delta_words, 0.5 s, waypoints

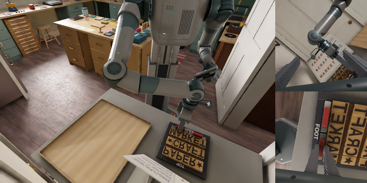R 244 647 454, 0 100 0, -43 0 -90, 13. L 352 471 608, -54 -15 -83, -67 67 32, 128. Base. Camera 1530, 1 66 75, 100 -2 0

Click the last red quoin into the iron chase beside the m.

R down 7 away 1 ccw 1 close 13 L right 1 B500500500
